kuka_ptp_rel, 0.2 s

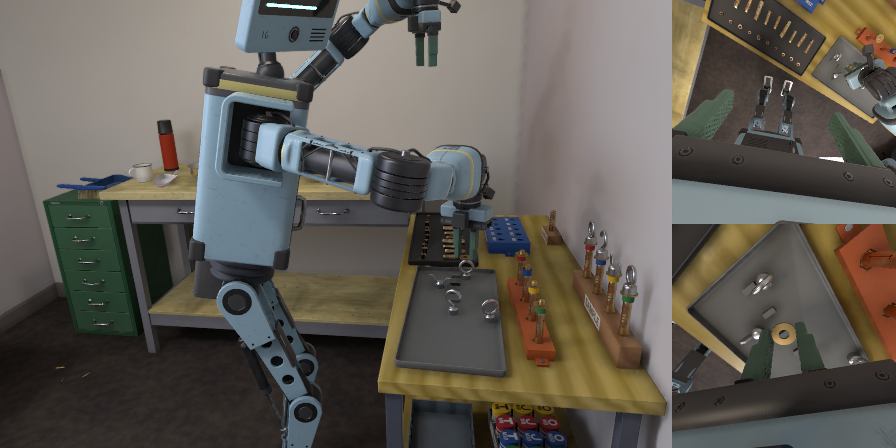R joints 89 47 -88 99 80 -84 6, 472 -250 95, 0 0 -100, 73 -68 0, 27. L joints 143 4 -93 55 124 -112 57, 453 26 536, 1 0 -100, 0 -100 0, 110. Torso joints 497. Base. Camera 71 -1334 558, 8 95 -31, 99 -10 -6

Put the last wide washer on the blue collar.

R: PTP_REL {A1 2.78, A2 1.24, A3 0.15, A4 -5.12, A5 2.89, A6 -1.03, A7 1.75}
R: GRIP(22.8)
L: PTP_REL {A1 -0.19, A2 0.02, A3 -0.06, A4 0.03, A5 -0.01, A6 0.08, A7 -0.04}
